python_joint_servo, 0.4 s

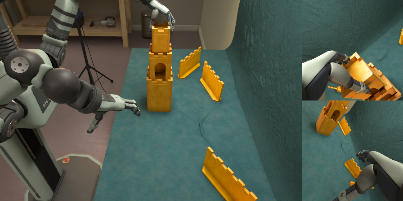R joints 160 49 55 97 65 -40 -73, 459 -239 380, -1 1 -100, 77 64 0, 81, tips 13 -26 94, 18 104 95, 3 105 96, -10 106 92. L joints 159 26 33 73 49 -44 -31, 564 250 426, 0 -21 -98, -100 -6 1, 71, tips 13 3 105, 17 -82 106, 4 -80 106, -11 -80 103. Torso joints 643. Camera 601 -641 822, -7 74 -66, 100 8 -1
right.servo_j([2.787, 0.864, 0.955, 1.684, 1.130, -0.707, -1.269])
right.gripper.move(0.081)
right.move_thumb(0.013, -0.026, 0.094)
right.move_index(0.018, 0.104, 0.095)
right.move_middle(0.003, 0.105, 0.096)
right.move_ring(-0.010, 0.106, 0.092)
left.servo_j([2.771, 0.451, 0.575, 1.275, 0.861, -0.760, -0.538])
left.gripper.move(0.071)
left.move_thumb(0.013, 0.003, 0.105)
left.move_index(0.017, -0.082, 0.106)
left.move_middle(0.004, -0.080, 0.106)
left.move_ring(-0.011, -0.080, 0.103)
torso.move(0.643)

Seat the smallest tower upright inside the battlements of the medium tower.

right.move_middle(0.003, 0.106, 0.095)
right.move_ring(-0.011, 0.106, 0.092)
left.servo_j([2.765, 0.490, 0.589, 1.348, 0.846, -0.695, -0.513])
left.gripper.move(0.056)
left.move_thumb(0.013, -0.026, 0.106)
left.move_index(0.017, -0.071, 0.108)
left.move_middle(0.004, -0.070, 0.104)
left.move_ring(-0.010, -0.073, 0.103)
